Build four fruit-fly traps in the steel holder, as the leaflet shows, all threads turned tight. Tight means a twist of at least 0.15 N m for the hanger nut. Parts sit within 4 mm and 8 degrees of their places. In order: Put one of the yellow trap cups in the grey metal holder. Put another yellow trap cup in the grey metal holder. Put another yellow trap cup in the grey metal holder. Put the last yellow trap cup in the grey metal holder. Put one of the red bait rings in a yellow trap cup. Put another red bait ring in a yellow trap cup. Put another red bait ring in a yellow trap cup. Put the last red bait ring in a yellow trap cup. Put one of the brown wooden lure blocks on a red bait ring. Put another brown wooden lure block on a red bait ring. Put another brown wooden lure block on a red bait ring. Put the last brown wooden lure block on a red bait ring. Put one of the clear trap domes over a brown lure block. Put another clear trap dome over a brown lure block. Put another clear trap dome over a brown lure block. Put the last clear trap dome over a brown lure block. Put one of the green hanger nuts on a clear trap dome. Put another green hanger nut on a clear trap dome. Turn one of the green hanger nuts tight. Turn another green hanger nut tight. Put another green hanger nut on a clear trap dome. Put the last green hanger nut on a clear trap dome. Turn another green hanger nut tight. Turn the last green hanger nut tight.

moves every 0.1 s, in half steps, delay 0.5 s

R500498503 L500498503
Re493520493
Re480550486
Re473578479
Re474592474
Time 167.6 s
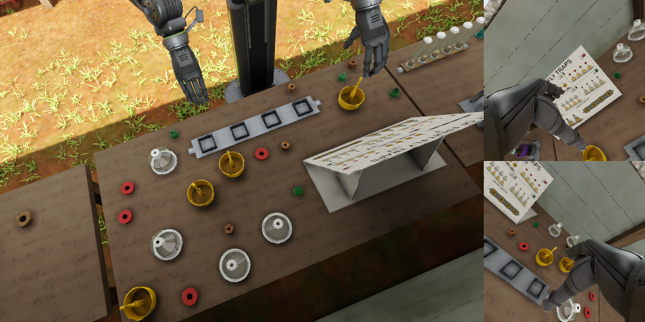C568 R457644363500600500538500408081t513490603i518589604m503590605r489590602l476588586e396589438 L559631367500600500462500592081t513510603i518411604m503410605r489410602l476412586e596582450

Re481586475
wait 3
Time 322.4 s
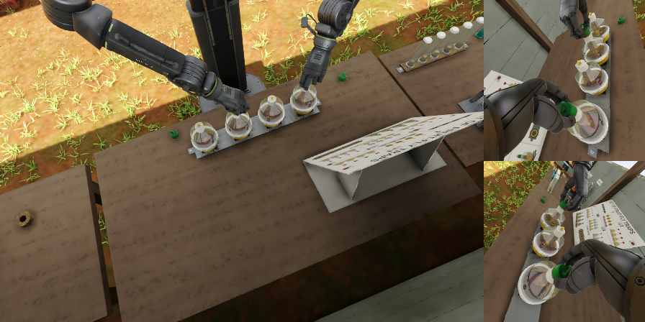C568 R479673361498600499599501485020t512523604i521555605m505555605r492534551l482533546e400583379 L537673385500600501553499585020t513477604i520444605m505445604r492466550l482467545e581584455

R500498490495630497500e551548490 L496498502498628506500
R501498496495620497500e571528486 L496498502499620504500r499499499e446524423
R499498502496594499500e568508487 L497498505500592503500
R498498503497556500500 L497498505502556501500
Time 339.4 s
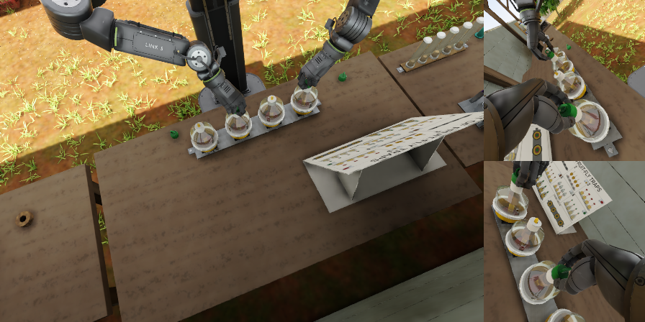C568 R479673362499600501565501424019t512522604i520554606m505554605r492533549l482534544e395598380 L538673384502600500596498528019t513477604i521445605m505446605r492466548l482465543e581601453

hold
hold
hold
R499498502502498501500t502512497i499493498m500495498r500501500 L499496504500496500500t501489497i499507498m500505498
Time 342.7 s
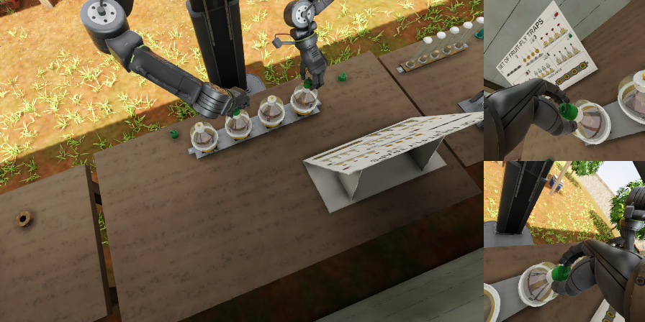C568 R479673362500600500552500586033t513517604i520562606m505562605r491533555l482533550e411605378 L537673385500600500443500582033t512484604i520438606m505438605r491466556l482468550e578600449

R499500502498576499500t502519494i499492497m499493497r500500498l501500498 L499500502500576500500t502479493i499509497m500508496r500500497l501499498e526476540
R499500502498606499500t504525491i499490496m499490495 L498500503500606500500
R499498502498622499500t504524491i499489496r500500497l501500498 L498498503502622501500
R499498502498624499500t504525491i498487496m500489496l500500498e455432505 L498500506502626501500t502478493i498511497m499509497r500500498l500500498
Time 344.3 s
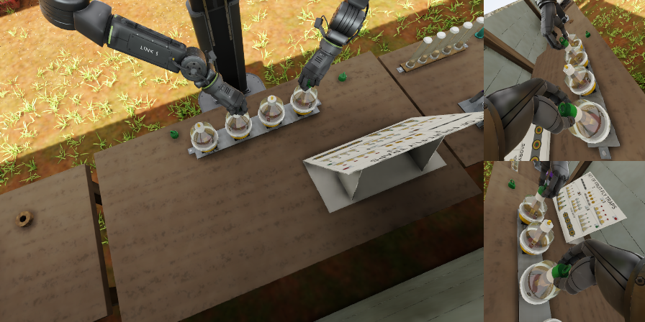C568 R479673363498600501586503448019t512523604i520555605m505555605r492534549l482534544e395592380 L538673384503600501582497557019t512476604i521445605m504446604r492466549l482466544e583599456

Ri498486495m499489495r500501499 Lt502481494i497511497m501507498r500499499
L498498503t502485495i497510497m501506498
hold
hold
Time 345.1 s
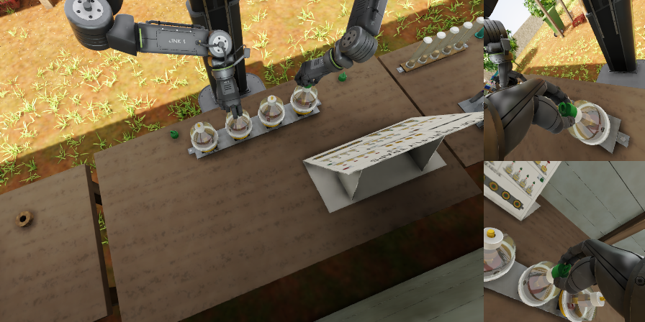C568 R479673362500600500522500402019t513523604i521555605m505555605r492536547l481535543e403602378 L537673385500600501598500480019t513477604i520444605m505445605r492464547l481465542e575604445

R496498502500420500500t500499500i500502500m500502500e453474508 L498498503500420500500i499498500m500498500e535486551
R498498503500394500500t500499500i500502500m500502500 L498498503500394500500t500502500i500498500m500498500
R497500505503382500500t500497500i500504500m500504500e467446506 L499498502499382502500t501503500i500496500m500496500e535456554
R498498506501382498500t500494500i500505500m500505500r500500503l500499503 L499498502499382502500t501505500i500495500m500495500r500501504l501502502
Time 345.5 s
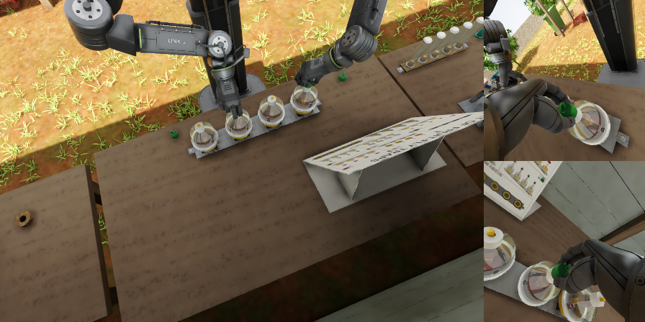C568 R479673362500600500528500404021t513522604i521556605m505556605r492536547l481535543e402601379 L537673385500600499599500486021t512478604i520444605m505445605r492464547l481465542e576603446

R499496502501400496500t500495500r500499503l500499502e532412496 L497496500498400503500r500501503l501502504
R500494497501422496500t500497500i499502500m501503500r500499506l501498505e552412495 L496496502498422503500i500498500r500502506l500501503e496434495
R499494492500442497500l500500503e544442497 L496496502498440503500r500500503l500501505e494456491
R500494493497452498500 L497498505499450502500i500501500r499499503
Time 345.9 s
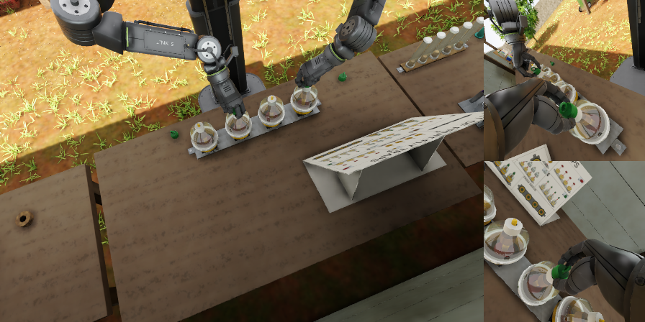C568 R479673362498600501573502432026t513520604i521559605m505558605r492535547l481535543e395596380 L537673385502600500592498539026t512480604i520441605m506442605r492464547l481465542e582599455

R501496498497454498500r500500502l500500501 L495498504499454502500r500500502e502504504
R499498504500448500500r500500502l501499502e460590501 L495498504499448502500
R498498503500422500500l501499502 L496498499500422500500l500500501
R496498502501396498500 L501498498500396500500r500501501
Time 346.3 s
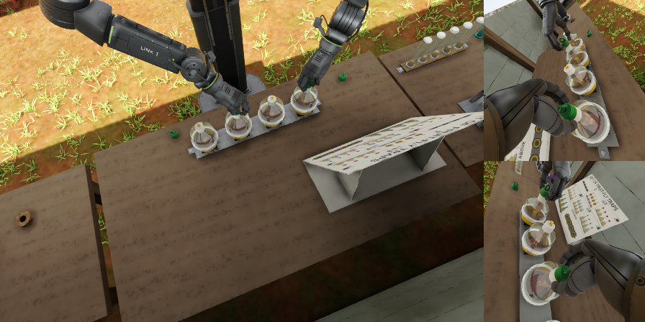C568 R479673363499600501596502474034t513516604i520563605m505562605r492534552l482533546e400583379 L537673385501600500564499577034t513484604i520437605m506438605r492465552l482467546e583588456

R496498502502378497500 L503496495497376500500e488566482
R499498504502372497500 L505496496496370499500
R499498504502378497500e596526489 L502496497496378499500r500500501e467538443
R499498504501396498500 L500498500497396498500e459512432
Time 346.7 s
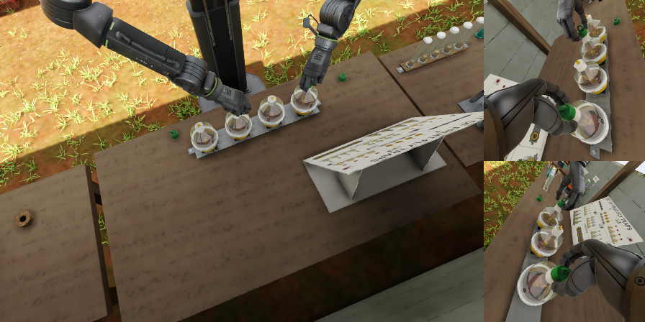C568 R479673362499600500600501502035t513516604i520563605m506563605r492534555l482533549e396594380 L537673385500600501539499592034t513484604i520438605m506438605r492465554l482468549e584592459

R499496504500430500500 L498498503497432498500
hold
hold
L499498502501496498500
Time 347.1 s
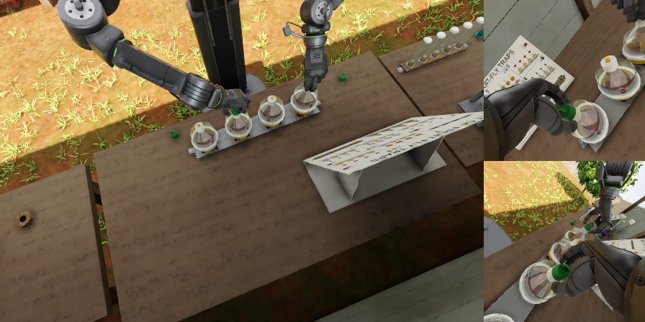C568 R479673362499600500571500571035t513515604i520563605m506563605r492534555l482533550e405604378 L537673384499600501464499593034t513484604i520438605m506438605r492466555l482468550e582602455

R499500502
hold
hold
hold
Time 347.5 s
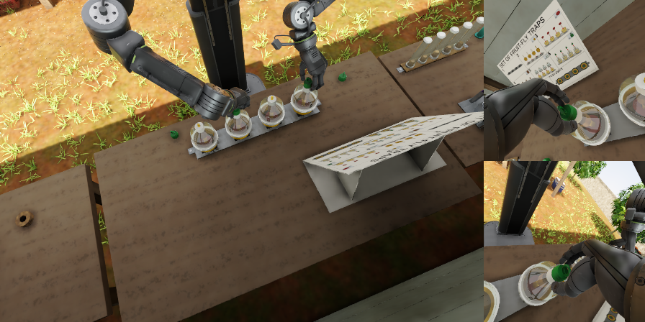C568 R479673362500600500547500588035t513515604i520563605m506563605r492534555l482533550e412604378 L537673384500600499438501579034t513484604i520438605m506438605r492466556l482468550e578602449

R499498502500502500500t500503500i500496500m500497500 L500500503499502502500t500497500i500504500m500503500e498490496
R499498502501506498500t500508500i500491500m500492500 L499500502500506503500t500492500i500505500m500508500e501484498
R499498502501508498500t500502500i500499500m500499500 L499500502502508501500t500490500i500505500m500507500
R499500504498510499500t501511498i500495499m500495499r500500499l500500499 L499498502502512501500t500496500i500505500
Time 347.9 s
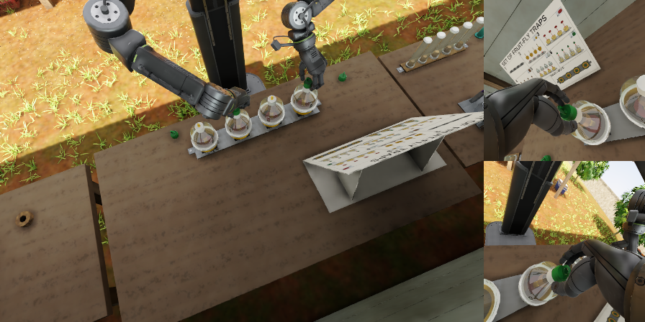C568 R479673362500600500546500589035t513515604i520563605m506563605r492534555l482533550e413604378 L537673384501600500437501578034t513484604i520438605m506438605r492466556l482468550e577602448

R499500504498522499500t500499500i500495500m500497500r500499500l500500501 L499498502500522500500t500502500i500505500m500499500
R500498503500534500500t500498500i500495500 L500498503500536500500t501492498i500504499m500505498r500500499
R499498502500544500500t500504500i500498500m500499500l500500501 L498498503500548500500t502481494i499507497m499509496r500500497l501499498
R499498502500550500500t502518496i499497498m499495498r500501498l500500498e463490504 L498498503500554500500t501483496i499505498m499507498e520482527
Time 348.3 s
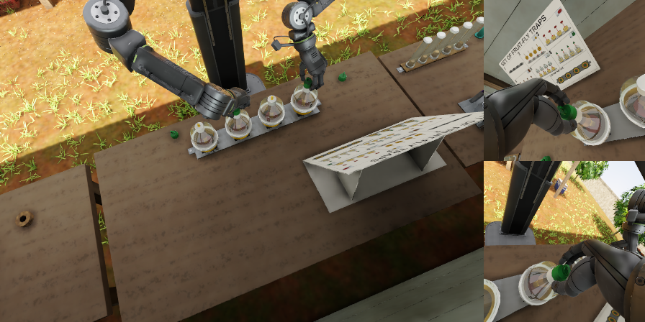C568 R479673362500600500548500588025t513520604i520557606m506558605r492534555l482533550e412605378 L537673384500600500440500580024t513479604i520442605m506443605r492466556l482468550e578600448

R499498502500552500500t502521494i499496498m499494497r500500497 L498498503500556500500t500483495i499507498m500508498
R499498502501550498500t503517495i499494498m499493497l501500498 L500498503497554500500t499483495i499508498m500508497r500500498l500500498
R499498502501540498500t502517495i499490498m500489496r500500498l501500498 L499498502497544500500m500509497r500500498
R499498502500530500500t502516495r500500498 L499498502499532502500r500500498l500500498
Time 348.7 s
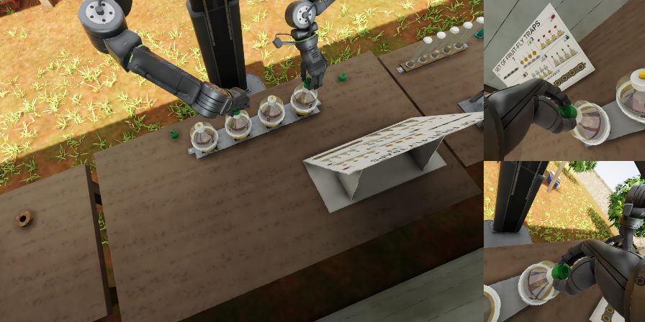C568 R479673362500600500559500580024t512519604i520555606m506556605r492533555l482533550e408604378 L537673384500600500451499587022t513479604i520445605m506444605r492466555l482468550e580599451

R500498503500522500500r500500498l500500498 L499498502500524500500r500500498l500499498
R499498502500518500500m500490497r500500498l500500498 L500498503500520500500
R498498503500518500500 L500498503500518500500r500500498l500499498
R498498503498520499500i498492497r500500498l500500498 L499498502500520500500
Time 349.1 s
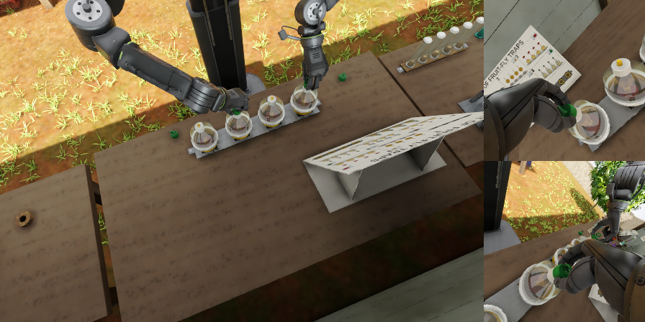C568 R479673362500600500582500558020t513524604i520556605m505557605r492533552l483533548e401602379 L537673384500600500484500599020t514477604i520444605m505444605r492466552l482467547e583596456

R500500503498528499500e486486502 L499498502500530500500e503482500
R499500502500538500500 L498498503500542500500t498483495r500499499l500499499
R499498502500546500500t503518494r500501499l500501499 L498498503500550500500e500478503
R499498502500550500500e493482500 L499500504500554500500e500486503
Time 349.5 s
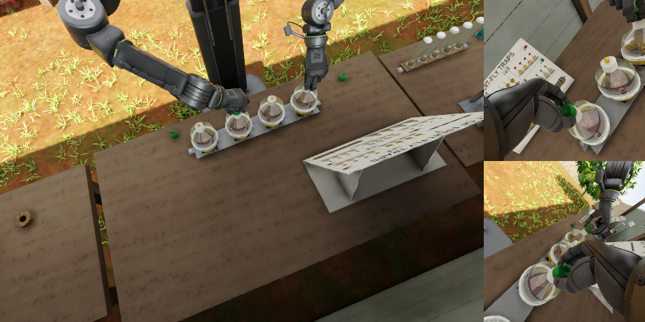C568 R479673362500600500587500548020t512523604i521555605m506556605r492533550l482533546e399602379 L537673384500600500496500600020t514477604i520444605m505444605r492466550l482466545e583595457

R500498503500552500500e493488500 L500500503500556500500t497484495r499499499e500488500
R499498502500552500500e500458497 L500498503499556502500e496486495
R499498502500552500500r499501499l500501499e504452498 L499498502499556502500t497483494m501510496e496494495
R500498503500552500500t503519494i499491498m499490496e508460499 L500498500497556500500t497480493i499509497m501511495r500499499e501516498
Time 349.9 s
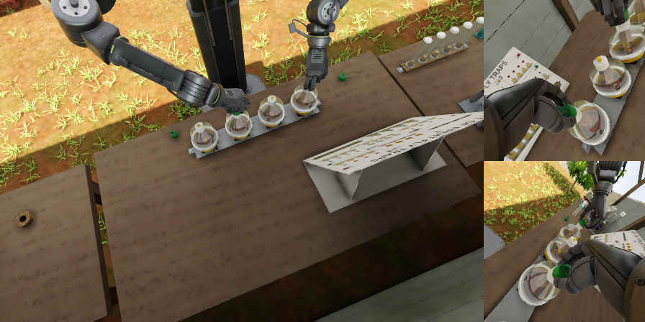C568 R479673362500600500595500532020t512523604i520555605m506556605r492533549l482533544e396598380 L537673385500600500514500599020t514477604i520445605m505444605r492466548l482465543e584592458

R501500506501552498500t503518494i499492498e497494500 L499498502498556499500t497478492i499510497m500512495
R501498506501552498500r500501499 L499498502500558500500t496477491i499511496
R500498503501552498500m500491496 L498498503499558502500t495477491
R500500500498554499500 L496498502499558502500t494478491
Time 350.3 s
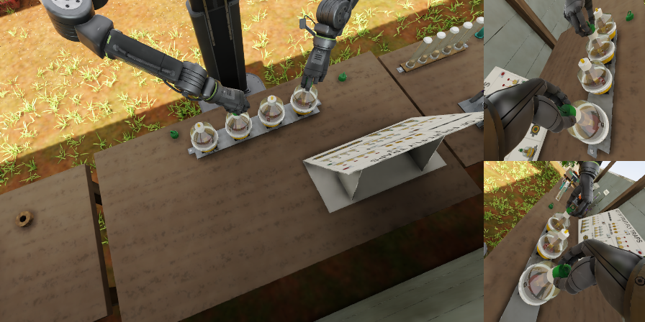C568 R479673362499600500600501503020t513523604i520555605m506556605r492534548l482534544e395592380 L537673385500600501545499589019t515476604i520445605m504444605r491465547l482465543e584590458

R500498500498554499500t503519493i498491497m500490496r500501500 L497498505499558502500
R498498499498552499500 L498498503499556502500t492478491
R500498500498542499500t503522493i498490497m499489496 L498498503499546502500
R500498500498532499500t503518495i499492498m499491497 L498498503499534502500
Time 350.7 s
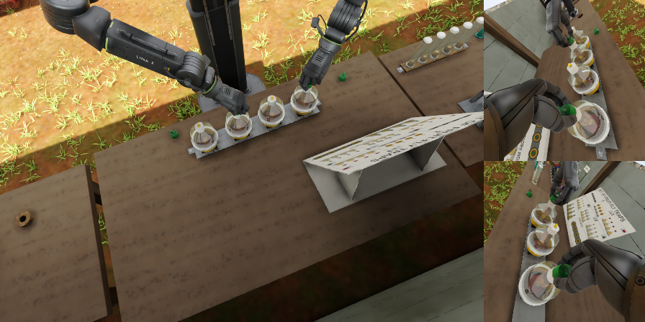C568 R479673362500600501595501470019t513523604i520555605m505556605r492535547l482535543e393592380 L537673385500600501574499568017t517475604i520446605m504445605r491464547l482465543e584595458

R499498502498524499500 L498496503498526499500t489479491m501511495
R498498503500494500500 L499498502500494500500
Rt505518494m500490496 L499498502
Lt487478491i498510497
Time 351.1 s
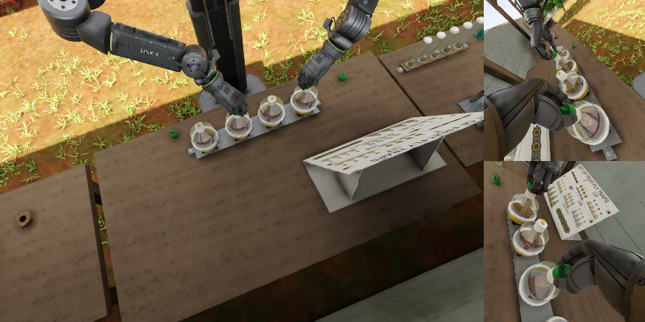C568 R479673362500600500583500444019t512523604i520555605m505556605r492536547l482535543e391599381 L537673385499600500591501542017t518475604i520446605m504446605r491464547l482465543e583601457

hold
hold
R500498500500514500500 Lt495487495i500506498m500507497
R500498500500528500500 L499496502t499498500i500501500m500501500
